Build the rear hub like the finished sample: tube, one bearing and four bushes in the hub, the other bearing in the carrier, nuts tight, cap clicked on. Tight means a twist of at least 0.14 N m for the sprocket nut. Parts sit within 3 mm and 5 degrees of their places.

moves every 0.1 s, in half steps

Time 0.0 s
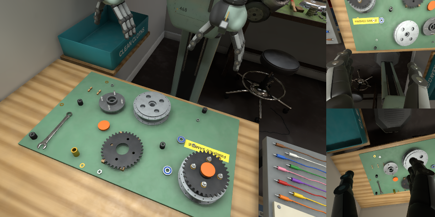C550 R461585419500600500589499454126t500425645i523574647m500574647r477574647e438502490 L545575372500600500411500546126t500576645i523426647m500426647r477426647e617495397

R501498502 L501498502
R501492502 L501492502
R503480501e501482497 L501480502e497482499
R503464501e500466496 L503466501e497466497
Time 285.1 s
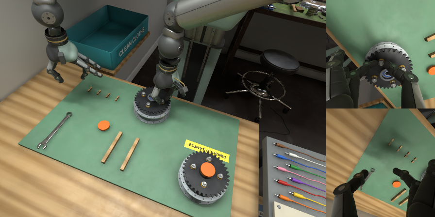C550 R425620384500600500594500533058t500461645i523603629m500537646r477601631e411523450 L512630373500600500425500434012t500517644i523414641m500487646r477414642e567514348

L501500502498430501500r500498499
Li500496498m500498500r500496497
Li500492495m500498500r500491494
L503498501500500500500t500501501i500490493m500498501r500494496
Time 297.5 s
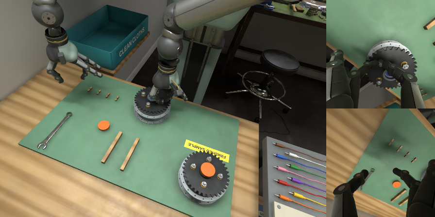C550 R425620384500600500594500533058t500461645i523603629m500537646r477601631e411523450 L512631373501600500404501472008t500514644i523412640m500488645r477415642e565513350

L503498501501570502500t500498499i500501500m500503499r500499500
L503496501501524502500t500501500i500499499m500499500r500496498
L504494503500460500500
L502494504500410500500t500501500m500499500
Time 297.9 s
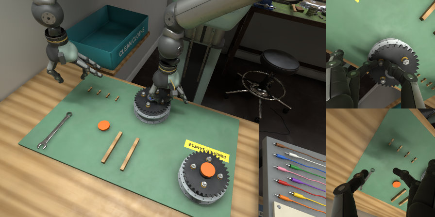C550 R425620384500600500594500533058t500461645i523603629m500537646r477601631e411523450 L512630373500600500404500471010t500515644i523412640m500487645r477413641e565511350

L501496502500386500500t500502500m500499500r500499499e510530484
L503498501500380500500m500498500
L504500503500382500500t500502500i500494496m500497500r500494495
L504500503499382498500t500502501i500490493m500497501r500489493e507534488
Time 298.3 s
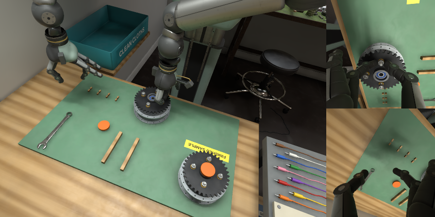C550 R425620384500600500594500533058t500461645i523603629m500537646r477601631e411523450 L512630373500600501462500408014t500517644i523409638m500485646r477410638e569518346

L501500502497384499500t500502501i500489492m500497501r500489492
L499500503498384501500t500500501i500491492m500500501r500490492e506532490
L501502502500390500500t500498500i500495496m500503499r500495496
L503504501500398500500t500499500i500497497m500501500r500496497e505528493
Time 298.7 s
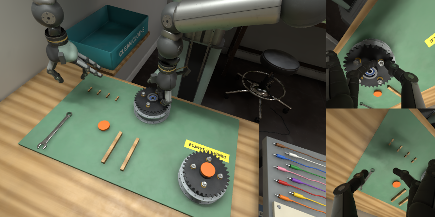C550 R425620384500600500594500533058t500461645i523603629m500537646r477601631e411523450 L511630373500600500543500410014t500517645i523400632m500485646r477398630e570525344

L503504501500430500500
L501502502500474500500t500497499i500498498m500503499r500501501
L500502500500536500500t500494498i500501501m500508497r500504503
L500502500500590500500t500491497i500504503m500512496r500507506
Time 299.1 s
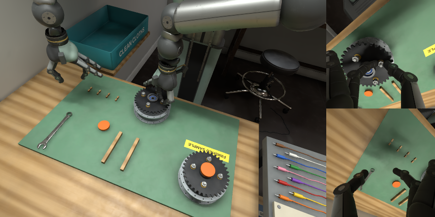C550 R425620384500600500594500533058t500461645i523603629m500537646r477601631e411523450 L512631373500600500544500410009t500515644i523401633m500488645r477400632e570527344

L502502499500616500500i500506505m500511496r500506505e489470510
L503500501501620502500i500507505m500511496r500506505
L503500501501624502500i500507505r500506505
L503500501500620500500m500511496r500507505e484464517
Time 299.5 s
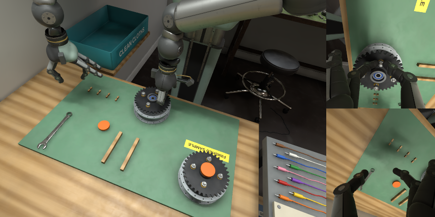C550 R425620384500600500594500533058t500461645i523603629m500537646r477601631e411523450 L512631373500600500458500409008t500514644i523409639m500489645r477407637e569520346

L503500501500620500500i500505503
L503500501500618500500
L503500501501614502500t500495498m500508497r500498499
L503500501503604501500t500497499m500505498e486472518
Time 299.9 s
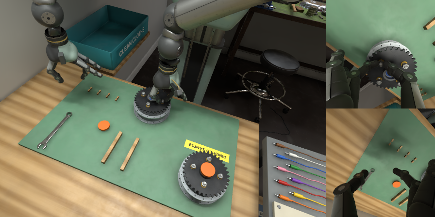C550 R425620384500600500594500533058t500461645i523603629m500537646r477601631e411523450 L512631373500600500404500472008t500514644i523413641m500489645r477412641e566513349

L503498501500570500500t500499500i500499500m500502500r500499499
L503496501500524500500t500500499i500499499m500499500r500501501
L502494504500460500500t500501500
L502494504500408500500m500499500r500502501
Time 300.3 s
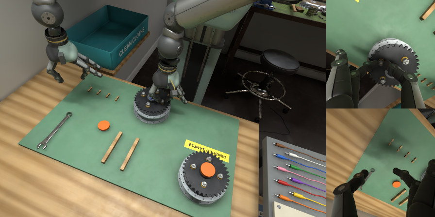C550 R425620384500600500594500533058t500461645i523603629m500537646r477601631e411523450 L512630374500600500404500472010t500515644i523415643m500488645r477412641e565511351

L503496501500386500500t500501500i500500499m500499500r500501500
L503498501500388500500t500503500i500491494m500497500r500494496e512532483
L501500502498430501500t500503501i500488492m500496501r500488492
Lt500503501i500482487m500496501r500489492
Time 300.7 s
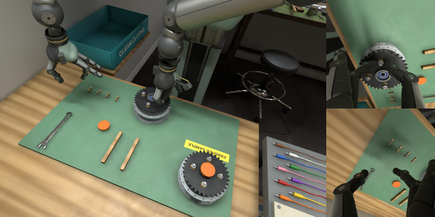C550 R425620384500600500594500533058t500461645i523603629m500537646r477601631e411523450 L512630373500600500440500420015t500517644i523410640m500485646r477405636e568517347

hold
Li500492493r500496497
L504498500500494500500t500499500i500495495m500501500r500494495
L503502501500456500500t500497499i500497498m500505499
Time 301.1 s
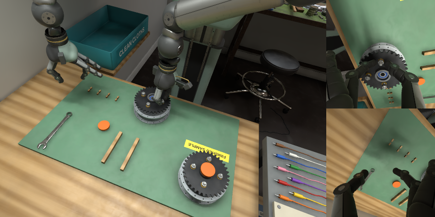C550 R425620384500600500594500533058t500461645i523603629m500537646r477601631e411523450 L512630373500600500445500417017t500518645i523399631m500484646r477400631e568517347

L504506503500424500500t500499500i500497498m500501500
L504506503500442500500t500496500m500503500e502518495
L501500502500478500500m500503501
Lt500497501
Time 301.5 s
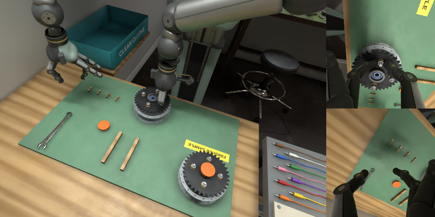C550 R425620384500600500594500533058t500461645i523603629m500537646r477601631e411523450 L512631373500600500476500403011t500515645i523398630m500487647r477398630e568520346

Lt500499500m500499500
L504502503t500492496i500501500m500513494r500501501
Lt500483492i500503503m500526486r500504503
Lt500477488i500506505m500534479r500507506
Lt500479489i500506505m500532481r500506505
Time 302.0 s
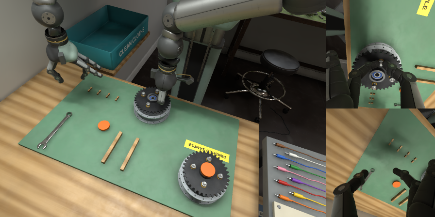C550 R425620384500600500594500533058t500461645i523603629m500537646r477601631e411523450 L512630374500600500476500403002t500512643i523403634m500492644r477402633e568520346

L503504501t500482491i500506505m500526486r500506505
Lt500481490i500505504m500526485r500506505
Lt500480489m500527484r500505504
L503504501500506500500
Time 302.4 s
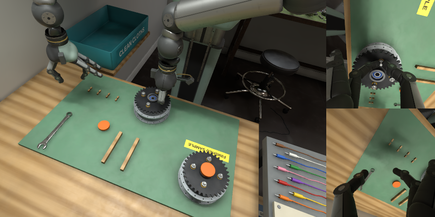C550 R425620384500600500594500533058t500461645i523603629m500537646r477601631e411523450 L512630373500600500476500403002t500512643i523409639m500492644r477408638e568520346

L503506501500530500500i500502501m500528483r500503502
L503508501498558501500
L503508501498572501500
L503510501500574500500
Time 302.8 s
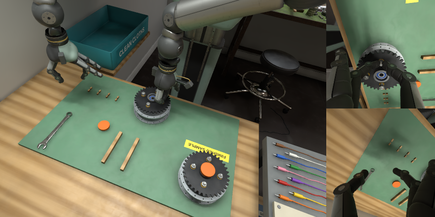C550 R425620384500600500594500533058t500461645i523603629m500537646r477601631e411523450 L512630373500600500444500417002t500511643i523415642m500492644r477413641e568518347

L503510501500572500500
L503508501498570501500e485482514
L503508501498544501500
L503508501500518500500t500484493i500497498m500522489
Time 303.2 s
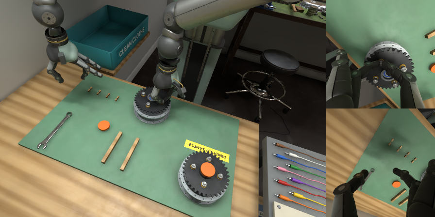C550 R425620384500600500594500533058t500461645i523603629m500537646r477601631e411523450 L512630373500600500415500448002t500511643i523415643m500492644r477413642e566514349

Lt500495498i500499499m500508497r500499500
L503506501t500501500i500499500m500500501
L503504501m500499500
L503500501t500501500
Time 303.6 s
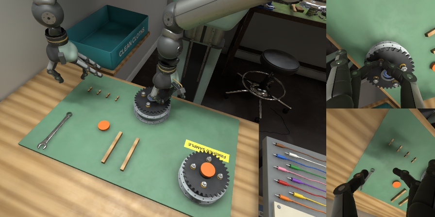C550 R425620384500600500594500533058t500461645i523603629m500537646r477601631e411523450 L512630373501600500414501449004t500513643i523416643m500492644r477413641e566514349

L504498500t500501500m500499500r500502501
L505496502t500504500i500498499m500495500r500499500
Lm500495501r500498499
Lt500503500
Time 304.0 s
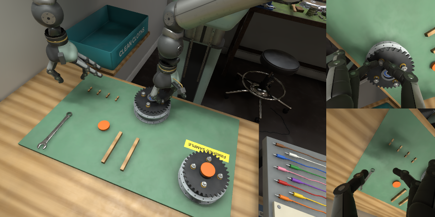C550 R425620384500600500594500533058t500461645i523603629m500537646r477601631e411523450 L512630373500600500414501450010t500515643i523413642m500488644r477412641e566513349

Lt500502501i500493495m500497501r500493495
Lt500502501m500497501r500493495
L501498502500494500500t500502501i500489491m500497501r500493495
L501500502498458501500i500491493m500498501r500493495
